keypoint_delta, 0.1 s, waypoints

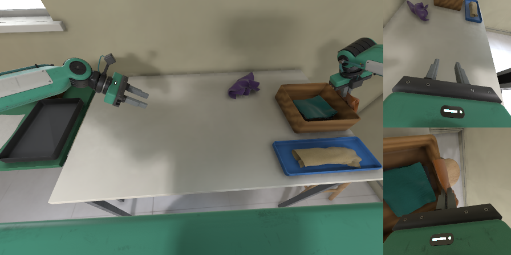R 655 456 525, 51 86 3, 86 -51 5, 3. L -175 410 435, 81 58 5, 6 1 -100, 40. Head -3 53. Camera 573, 0 80 60, 100 0 0

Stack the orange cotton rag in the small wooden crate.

R473509499505498501498503501 L499500500500500500500500500
